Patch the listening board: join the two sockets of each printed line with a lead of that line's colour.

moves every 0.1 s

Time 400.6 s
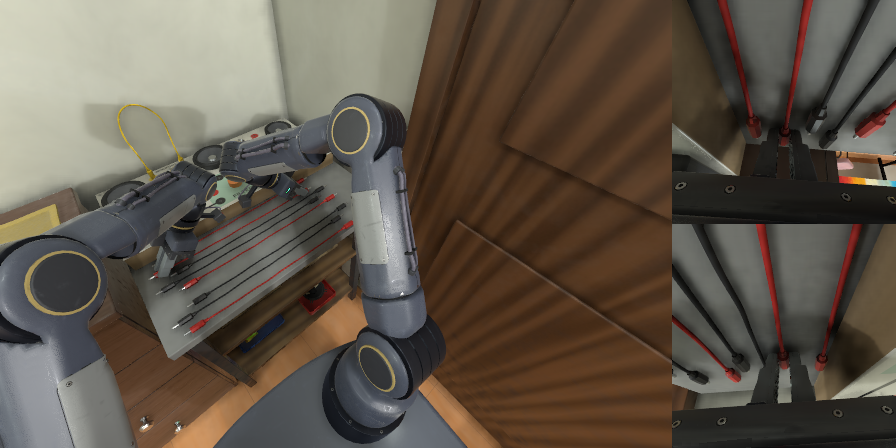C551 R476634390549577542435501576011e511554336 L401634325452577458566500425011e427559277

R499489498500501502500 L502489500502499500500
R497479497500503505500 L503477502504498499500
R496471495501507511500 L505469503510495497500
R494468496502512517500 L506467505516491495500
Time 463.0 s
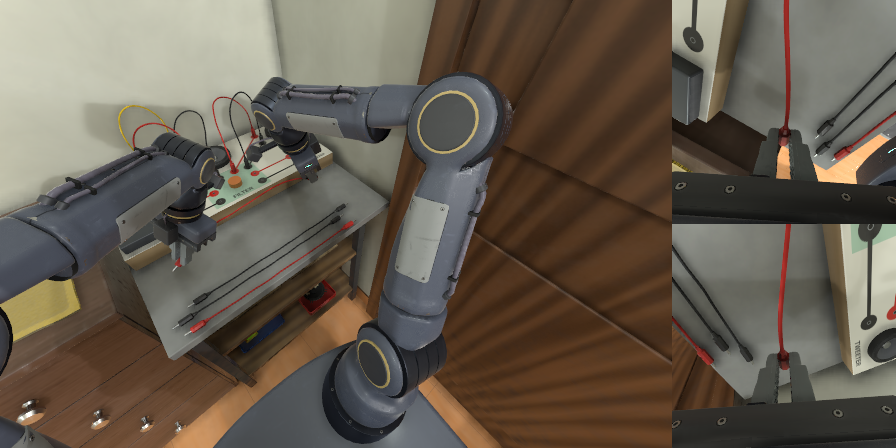C550 R485613381519594527456484588011e534540318 L421617322464592483586525455011e431542258

R454490497495513525500 L489480523527481498500
R453496497495513525500 L485486525527482499500
R452498498495513526500e500505509 L482492527527481499500
R452498498496513525500e501505509 L481495527527481498500
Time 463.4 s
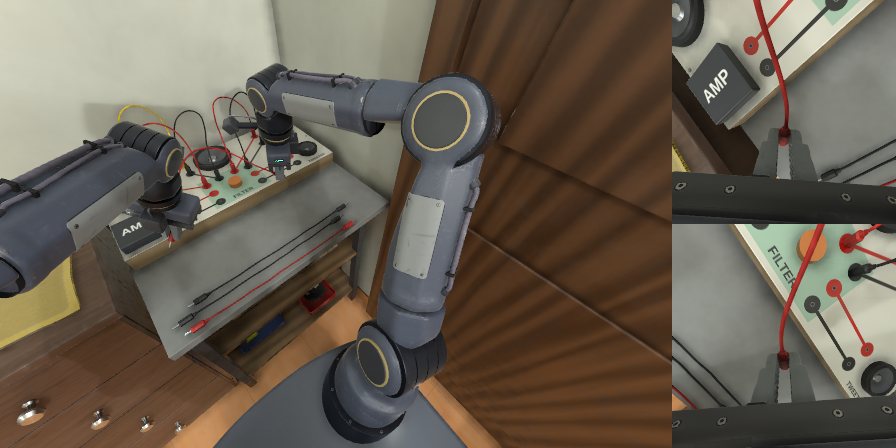C551 R462611380483597519485479597011e533542321 L414611335467593514594533499011e430539250

R454498498496513525500 L480497527527482498500
R454497497495512525500 L481498526527482498500
R453498498495512526500 L481498527527481498500
R453498498496512525500 L481498527527481499500
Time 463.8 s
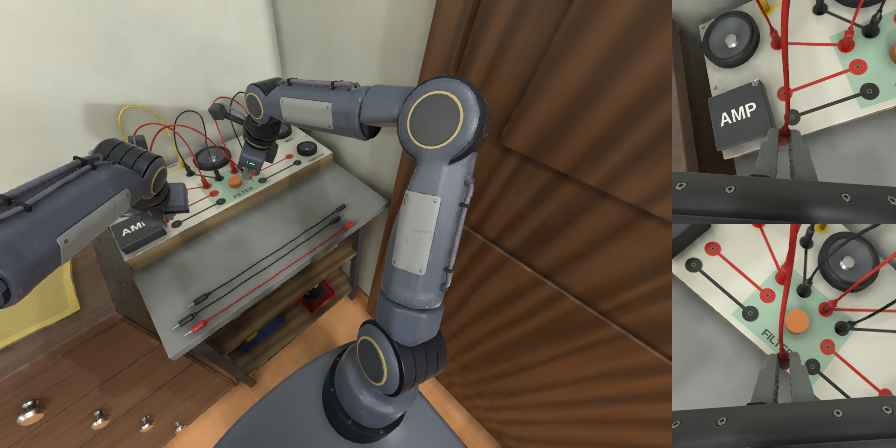C551 R441610380452586518510485598011e533544324 L405610347462583540590523537011e430538248

R454500498496513525500 L482500526526482499500
R457501498496512524500 L483502524525483499500
R465503498497509519500 L486505519521486499500
R473507497497507515500 L490507515516489499500
